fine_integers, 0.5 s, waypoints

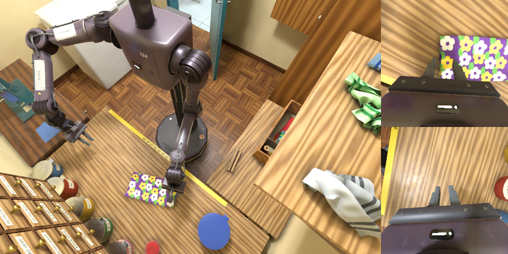R 520 -210 949, 2 42 -91, 97 20 11, 21. L 486 339 879, 31 5 -95, 31 -95 5, 40. Base. Camera 481 486 1879, -33 -25 -91, -54 84 -4
52014,-21044,94897,-17721,-22223,-5040,2050,48633,33943,87933,-30580,-4948,-5017,4019,0,0,0

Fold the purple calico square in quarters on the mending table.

52012,-21050,94900,-17720,-22222,-5042,2050,48788,33910,85515,-30499,-5364,-4693,4018,-4,2,2
